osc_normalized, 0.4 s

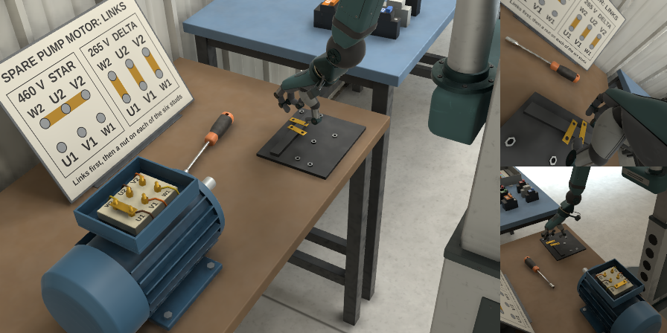R 159 570 48, -1 0 -100, 21 98 0, 31, tips 16 15 107, 16 78 108, 6 43 74. Base. Camera -829 -15 868, 62 46 -64, 55 -83 -6

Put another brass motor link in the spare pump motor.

[-0.015, -0.001, -0.121, 0.011, -0.007, 0.014, 0.35, 0.000, 0.000, 0.000, 0.000, 0.000, 0.000, 0.000, 0.000, 0.000, 0.000, 0.000, 0.000]
